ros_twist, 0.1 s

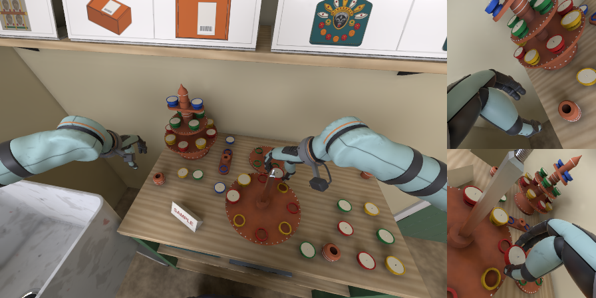R 473 -122 891, 0 -1 -100, 64 77 -1, 32, tips 13 16 104, 18 60 105, 4 61 105. L 512 287 884, 0 0 -100, -100 -1 0, 49, tips 13 -9 104, 18 -70 106, 3 -70 105. Base. Camera 192 6 1291, 67 5 -74, 6 -100 -1

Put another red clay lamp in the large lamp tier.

right_twist: {linear: {x: 0.022, y: 0.079, z: -0.025}, angular: {x: 0.00, y: -0.01, z: -0.04}}
right_gripper: {position: 0.017}
right_thumb: {thumb_x: 0.000, thumb_y: 0.000, thumb_z: 0.000}
right_index: {index_x: 0.000, index_y: 0.000, index_z: 0.000}
right_middle: {middle_x: 0.000, middle_y: 0.000, middle_z: 0.000}
left_twist: {linear: {x: 0.000, y: 0.000, z: 0.000}, angular: {x: 0.00, y: 0.00, z: 0.00}}
left_gripper: {position: 0.048}
left_thumb: {thumb_x: 0.000, thumb_y: 0.000, thumb_z: 0.000}
left_index: {index_x: 0.000, index_y: 0.000, index_z: 0.000}
left_middle: {middle_x: 0.000, middle_y: 0.000, middle_z: 0.000}
cmd_vel: {linear: {x: 0.000, y: 0.000}, angular: {z: 0.00}}
